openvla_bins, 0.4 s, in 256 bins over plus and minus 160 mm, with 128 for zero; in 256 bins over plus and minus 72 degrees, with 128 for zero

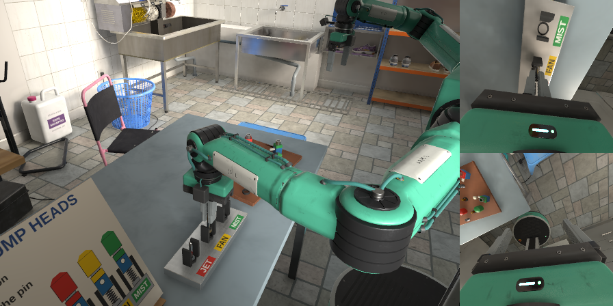R 408 -337 1254, -3 86 50, 66 -36 66, 110. L -53 158 816, -3 86 51, 90 24 -36, 7. Camera 642, 3 -86 -50

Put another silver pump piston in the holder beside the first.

128 128 128 128 128 128 255 128 140 135 128 128 128 10
